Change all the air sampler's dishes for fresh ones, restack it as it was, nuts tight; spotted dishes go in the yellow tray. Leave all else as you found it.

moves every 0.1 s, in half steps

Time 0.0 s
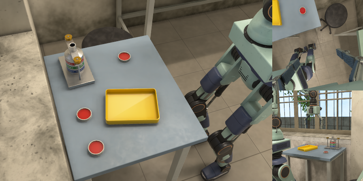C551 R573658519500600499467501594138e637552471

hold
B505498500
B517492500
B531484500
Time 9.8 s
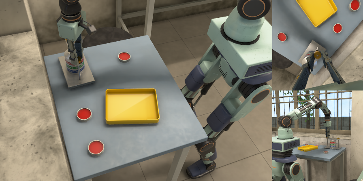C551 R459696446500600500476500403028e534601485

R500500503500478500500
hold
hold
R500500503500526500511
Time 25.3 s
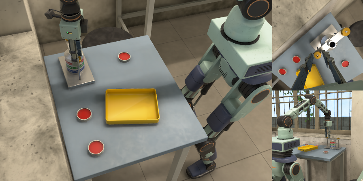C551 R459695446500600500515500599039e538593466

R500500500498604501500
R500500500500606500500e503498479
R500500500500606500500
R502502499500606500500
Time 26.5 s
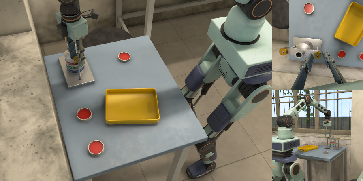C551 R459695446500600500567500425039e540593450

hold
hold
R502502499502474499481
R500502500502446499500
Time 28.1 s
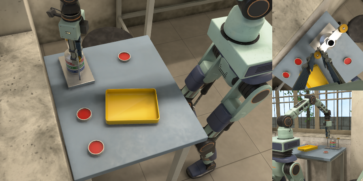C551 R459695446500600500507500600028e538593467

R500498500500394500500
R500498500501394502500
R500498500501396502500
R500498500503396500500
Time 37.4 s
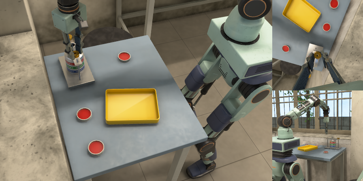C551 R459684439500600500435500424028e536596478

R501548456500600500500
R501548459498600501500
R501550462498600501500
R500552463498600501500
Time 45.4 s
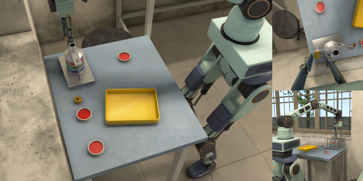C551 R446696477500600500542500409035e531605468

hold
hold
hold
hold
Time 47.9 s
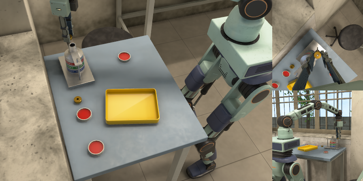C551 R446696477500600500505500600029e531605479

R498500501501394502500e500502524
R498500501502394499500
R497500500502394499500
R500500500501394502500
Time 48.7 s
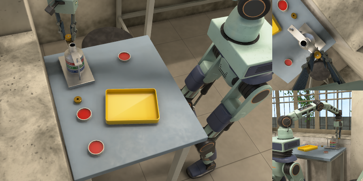C551 R446696477500600500401500511029e531607486

R500500500500394500500
R500500500502394499500
R500500500502394499500
R500500500500394500500
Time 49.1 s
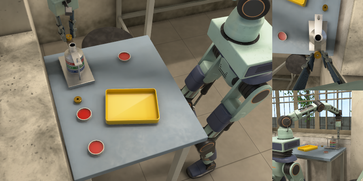C551 R446696477500600500430500429029e531609489

R500500500500402500500
R500500500502440499500
hold
hold
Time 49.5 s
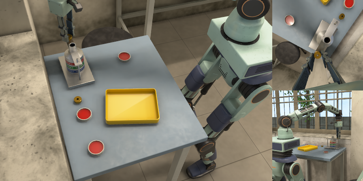C551 R446696477500600500460500408029e531610491

R501500502500500500500
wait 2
R500500500500526500510e500502503
R500500500500554500500
R500500500500578500500
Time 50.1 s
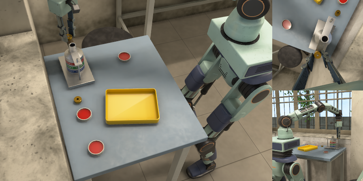C551 R446696477500600500443500418036e531610491

R500500497500596500500
R500500500500604500500
R500500500500604500500
R500498500498606501500
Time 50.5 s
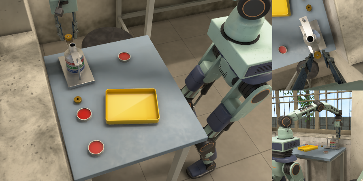C551 R446696477500600500402500480039e531608487

R502498499498604501500
R500500500500604500500
R500502500500606500500
R499500498500606500500
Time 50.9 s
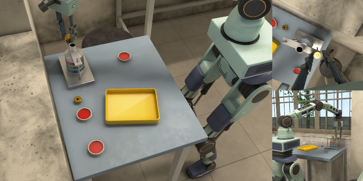C551 R446696477500600500417500556039e531606484

R500498500500604500500
R500500500498604501500
R500500500498606501500e501496492
R500500500500606500500
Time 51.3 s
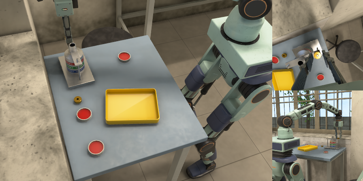C551 R446696477500600500483500599039e531605481

R500500500500604500500
R500500500500606500500
R500500500498606501500
R500502500498604501500
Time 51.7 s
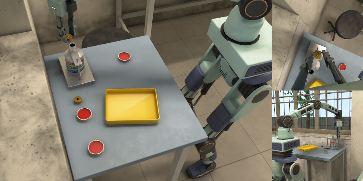C551 R446696477500600500559500581039e531605477

R502500499500606500500
R500498500500606500500
R500500500498604501500
R500500500498604501500
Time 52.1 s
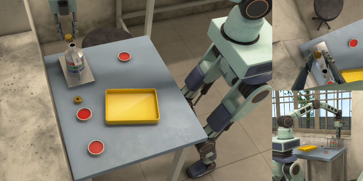C551 R446696477500600500599500514039e531605473

R500500500500604500500
R500500500500606500500
R500500500500606500500
R500500500500606500500
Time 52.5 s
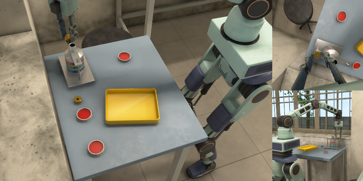C551 R446696477500600500579500438039e531605469

R499502498500598500500e501504492
R500502500500562500500
hold
hold
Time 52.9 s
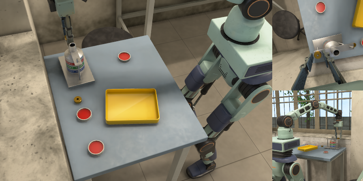C551 R446696477500600500542500409039e531606468

R502500499500500500500
hold
R500498500
R500500500500496500482
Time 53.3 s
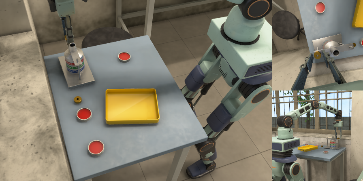C551 R446696477500600500542500409039e531605468

R500500500500474500500
R500500500500448500500
R499500498500424500500
R499498498500404500500
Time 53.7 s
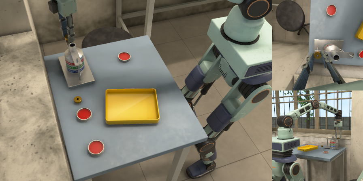C551 R446696477500600500571500430029e531605470

R499498498500396500500
R500498500500394500500
R500498500500394500500
R500498500500394500500
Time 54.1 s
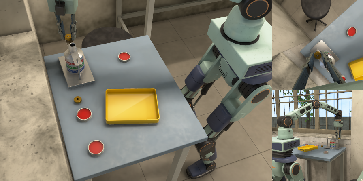C551 R446696477500600500600500502029e531604473

R500498500500394500500
R500498500502394499500
R500498500502394499500
R500498500502396499500
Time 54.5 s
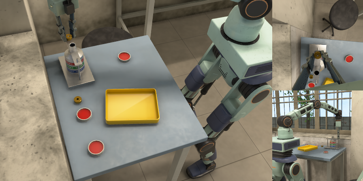C551 R446696477499600500568500573029e531604476

R500498500502394499500
R500498500502394499500
R500500500502396499500
R500500500502394499500
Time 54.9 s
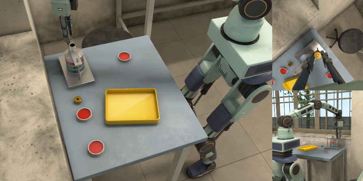C551 R446696477500600500495500600029e531605480

R500500500502392499500e501508523
R501500502503394500500
R501500502501396502500
R501500502501396502500
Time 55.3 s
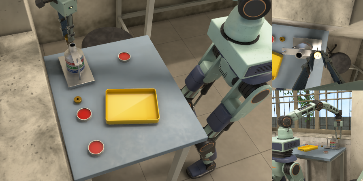C551 R446696477500600500425500566029e531606484

R501500502503394500500
R501500502503394500500
R500500503502394499500
R500500503500394500500
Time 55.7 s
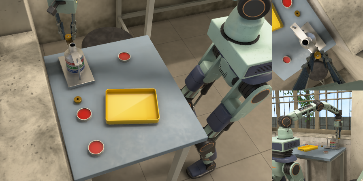C551 R446696477500600500400500491029e531608487

R500500503500394500500
R500500503500396500500
R500500503500394500500
R498500501503402500500
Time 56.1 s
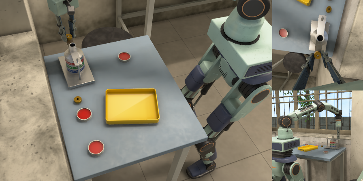C551 R446695477500600499437500422029e531609490

R498500501501440502500
R498500501500478500500
hold
hold
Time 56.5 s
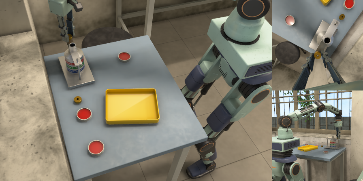C551 R446695477500600500461500408029e531610491

R498500501500526500510
R498500501500556500500
R500500500500580500500e502496496
R500500497500596500500
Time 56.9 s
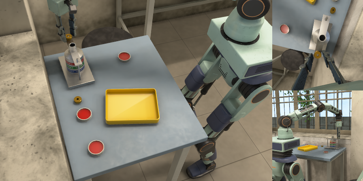C551 R446695477500600500431500428039e531609490

R500500500500604500500
R499500498498604501500
R502500499498606501500
R502498499500606500500
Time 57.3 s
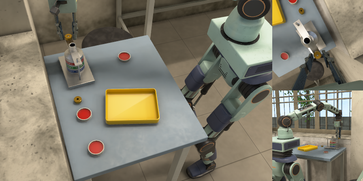C551 R446696477500600500400500499039e531607487

R499498498500606500500
R500500500500606500500
R500500500498606501500
R500500500498606501500
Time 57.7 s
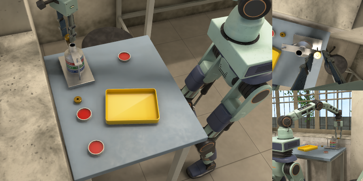C551 R446695477500600500430500572039e531605483

R500500500500606500500
R500500500499606498500
R500500500498606501500
R500500500500604500500e501500492
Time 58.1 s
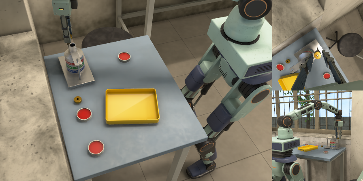C551 R446695477500600500504500600039e531605479

R500500500500604500500
R500502500498606501500
R502500499498606501500
R500498500500606500500
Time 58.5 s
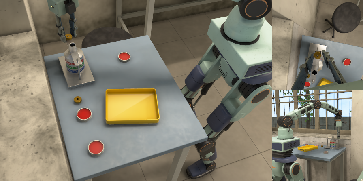C551 R446695477500600500574500567039e531604477

R500498500500604500500
R500500500498606501500
R500500500498606501500
R500500500500604500500
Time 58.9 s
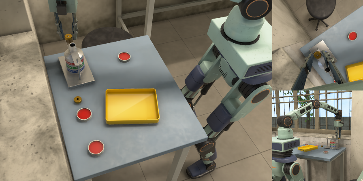C551 R446695477500600500600500494039e531604473

R499500498500606500500
R500500500498606501500
R501500502498606501500
R500500500500598500500
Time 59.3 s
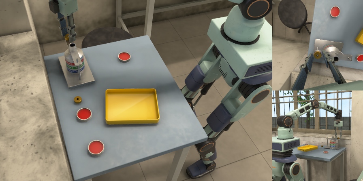C551 R446695477499600500565500424039e531604469

R499502498500560500500
R500502500500522500500
R501500502
hold
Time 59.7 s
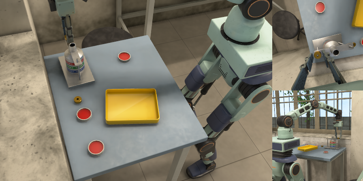C551 R446695477500600500541500409039e531605467

R500500500500494500482
R500500500500474500500
R500500500500448500500
R500500500500422500500
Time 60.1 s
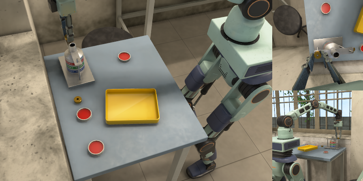C551 R446695477500600500559500419029e531605468

R500500500500404500500
R500500500502396499500
R500500500502396499491
R500500500500394500500
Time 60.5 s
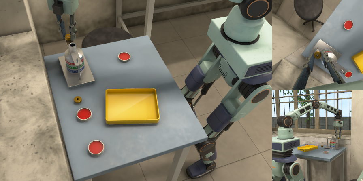C551 R446695477500600501598500482029e531605471

R500500500500394500500e501498526
R500500500500394500500
R500500500500396500500
R500500500502394499500
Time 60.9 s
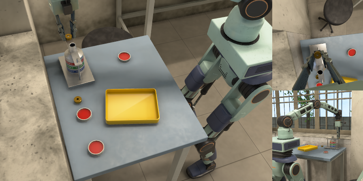C551 R446695477499600500582501558029e532604476

R500500500502392499500
R500500500502394499500
R500500500502396499500
R500500500502394499500
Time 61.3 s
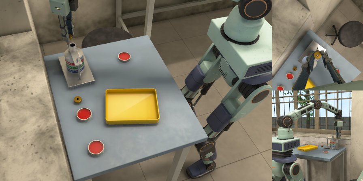C551 R446695477499600500515501599029e532604480

R500500500502392499500
R500500500502394499500
R500500500503394500500
R500500500503396500500
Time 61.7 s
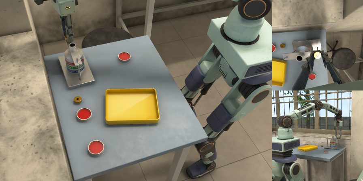C551 R446695477500600499447501585029e531606483

R500500500501394502500
R500500500501396502500
R500500500501394502500
R500500500501394502500e500504521
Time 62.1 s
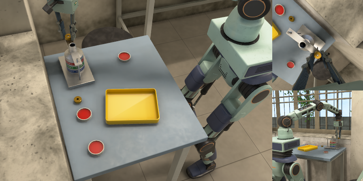C551 R446695477500600500401500511029e531607486

R500500500500396500500
R500500500500396500500
R500500500500394500500
R500500500500394500500
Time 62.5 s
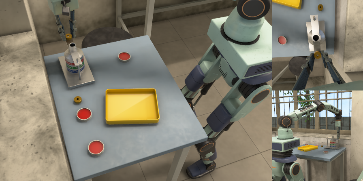C551 R446695477500600500422500437029e531609489

R500500500500400500500
R498500501500438500500
R500500500500480500500
hold
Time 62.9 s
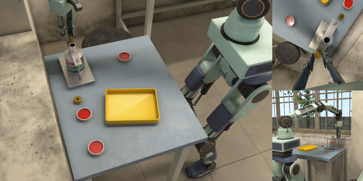C551 R446695477500600500460499408029e531610491

hold
R500500500500524500510
R500500500500552500500
R500500500500580500500
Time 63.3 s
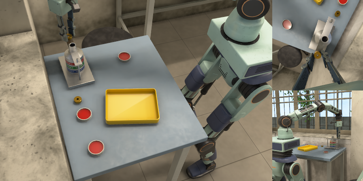C551 R446695477500600500444500417035e531609490

R500500500500598500500
R500500500500604500500e499496490
R500498500500606500500
R498500501500606500500
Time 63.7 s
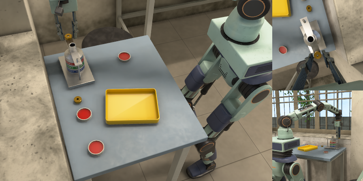C551 R446695477500600500402500480039e531608488

R500500500500604500500
R502500499498604501500
R500500500498606501500
R500500500500604500500
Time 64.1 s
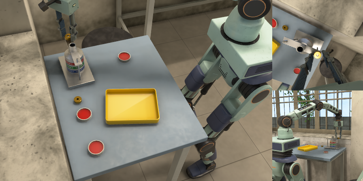C551 R446695477500600500418500557039e532606484

R499500498500604500500
R500498500498606501500
R500498500498606501500
R500500500499606498500
